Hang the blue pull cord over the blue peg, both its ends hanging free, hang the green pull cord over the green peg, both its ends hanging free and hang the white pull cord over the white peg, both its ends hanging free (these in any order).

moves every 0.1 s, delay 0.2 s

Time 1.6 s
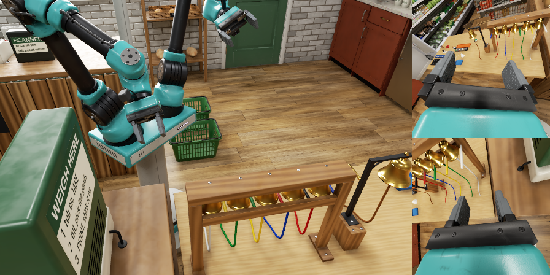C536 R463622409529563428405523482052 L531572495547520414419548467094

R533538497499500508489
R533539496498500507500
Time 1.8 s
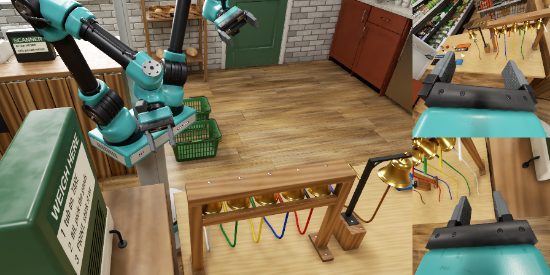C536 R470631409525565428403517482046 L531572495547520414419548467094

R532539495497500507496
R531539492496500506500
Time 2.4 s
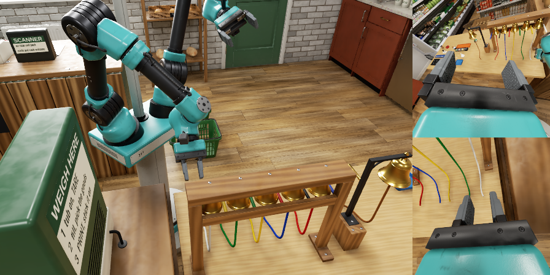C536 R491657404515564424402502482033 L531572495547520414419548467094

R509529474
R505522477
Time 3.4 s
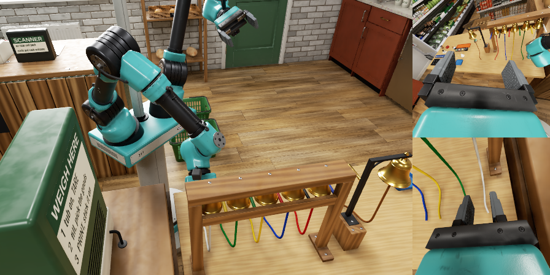C536 R497675389513562423401500483032 L531572495547519414419548467094

R503515478
R503517474500501500496
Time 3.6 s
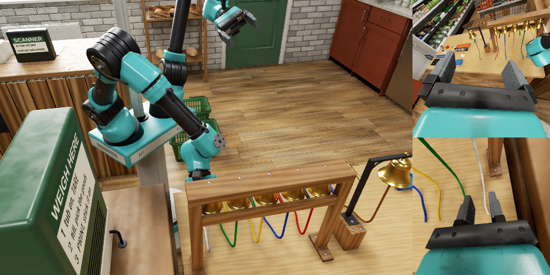C536 R497677387513562423401500483030 L531572495547519414419548467094

R503517477
R502515482
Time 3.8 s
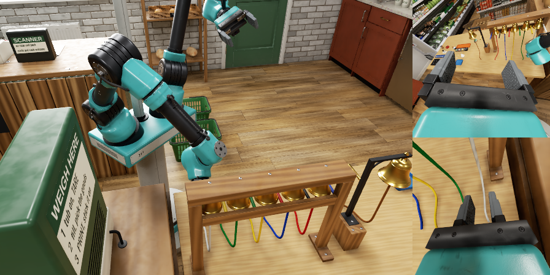C536 R498680381513562423401500483027 L531572495547519414419548467094

R502513488
R501512493
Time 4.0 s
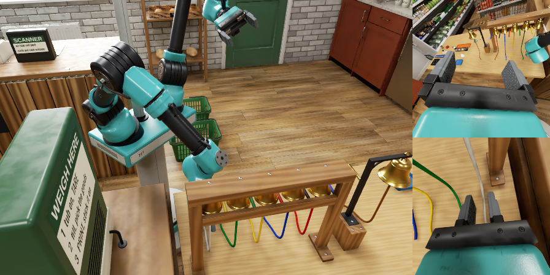C536 R498684376512562423401499484026 L531572495547519414419548467094

R501509497
R500506500500500500497
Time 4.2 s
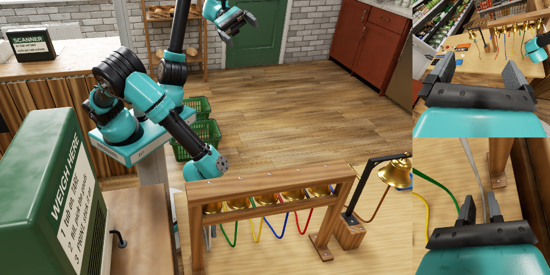C536 R498687374512562423401500484026 L531572495547519414419548467094

R500505501
R500504500
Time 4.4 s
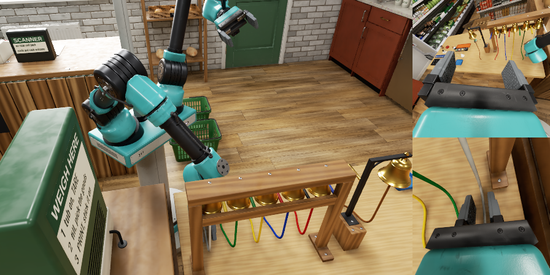C536 R499689374512562423401500484025 L531572495547519414419548467094

hold
hold
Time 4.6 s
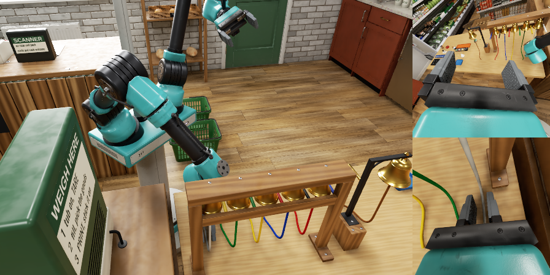C536 R499690374512562423401500484023 L531572495547519414419548467094

R500500500
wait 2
R500502500
R500503500
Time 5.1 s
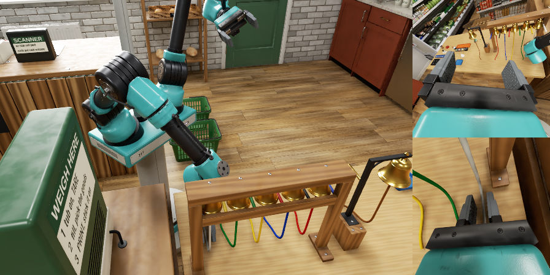C536 R499690374512562423401500484023 L531572495547519414419548467094

hold
hold
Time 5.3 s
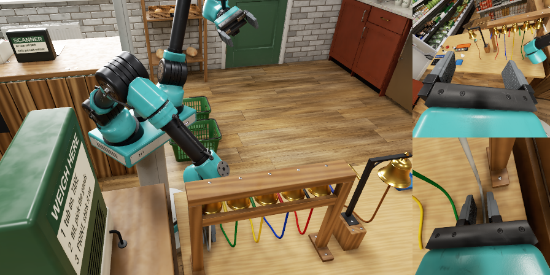C536 R499691374512562423401500484023 L531572495547519414419548467094

R500502500
R500503500
R500503500
hold
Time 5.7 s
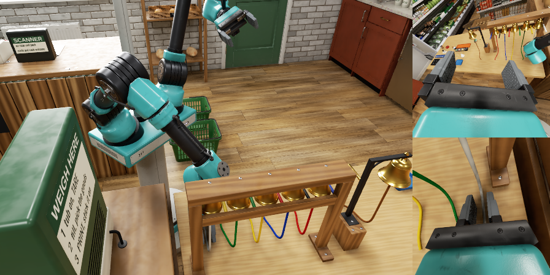C536 R499691374512562423401500484023 L531572495547519414419548467094

hold
R500502500500500500490
R500501500500500500477
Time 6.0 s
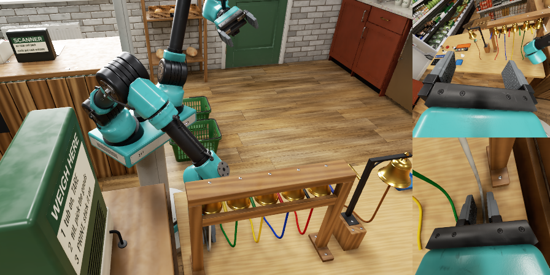C536 R499691374512562423401500484023 L531572495547519414419548467094

R500500500
hold
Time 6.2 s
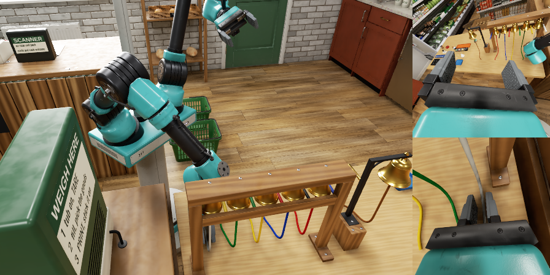C536 R499691374512562423401500484011 L531572495547519414419548467094

hold
R500499501
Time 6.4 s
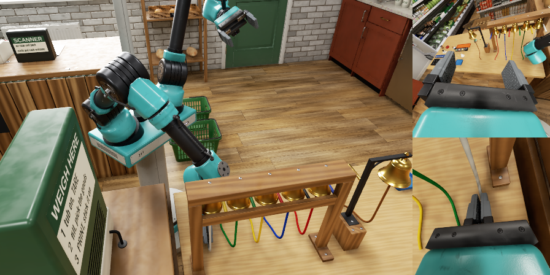C536 R499691374512562423401500484004 L531572495547519414419548467094

R499494505
R498487510
